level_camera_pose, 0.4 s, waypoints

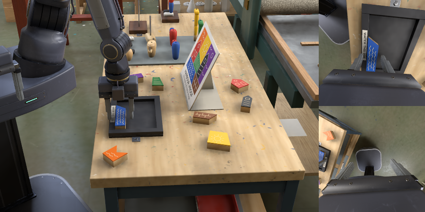R -375 516 804, 0 100 0, -79 0 -61, 110. L -118 708 1038, 0 100 0, 100 0 5, 53. Base. Camera 743, 0 55 84, 100 0 0
R406629451500600500421500439110 L471677510500600500600500505053 B500500500

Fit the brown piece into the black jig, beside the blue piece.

L475669510500600499600500499053
